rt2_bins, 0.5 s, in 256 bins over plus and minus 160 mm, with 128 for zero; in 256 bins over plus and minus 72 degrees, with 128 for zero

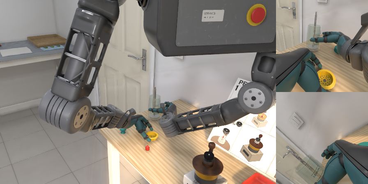R 420 -5 76, 89 39 -24, 40 -92 1, 85, tips 15 -1 125, 21 98 126, 4 100 125, -12 99 122. L 286 74 22, -23 -63 -74, -93 36 -1, 46, tips 15 -5 124, 16 -88 125, 6 -43 74, -10 -41 66. Base. Camera -594 312 635, 89 -19 -41, -20 -98 1

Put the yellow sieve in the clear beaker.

0 147 136 123 128 128 128 21 128 126 127 128 128 128 128 128 128 128 128 128 126 125 124 128 128 128 129 128 128 128 127 128 128 128 128 129 128 128 128 128 128 128
